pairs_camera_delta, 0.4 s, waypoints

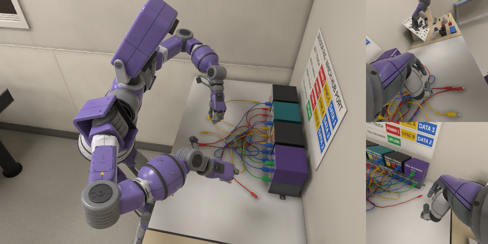R 148 194 1018, 12 45 89, 99 5 -16, 12, tips 17 28 107, 17 66 108, 7 43 74, -10 40 66. L 138 -6 1294, -14 79 59, -24 -61 76, 11, tips 17 -29 106, 18 -65 107, 6 -44 75, -10 -40 66. Base. Camera 1041, -3 -72 -69

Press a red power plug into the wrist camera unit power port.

R: grip=+1 thumb thumb_x=+0 thumb_y=+0 thumb_z=+0 index index_x=+0 index_y=+0 index_z=+0 middle middle_x=+0 middle_y=+0 middle_z=+0 ring ring_x=+0 ring_y=+0 ring_z=+0 | L: position x=-49 y=+58 z=+31 rotation rx=+3.9 ry=+8.1 rz=+18.6 thumb thumb_x=+0 thumb_y=+0 thumb_z=+0 index index_x=+0 index_y=+0 index_z=+0 middle middle_x=+0 middle_y=+0 middle_z=+0 ring ring_x=+0 ring_y=+0 ring_z=+0
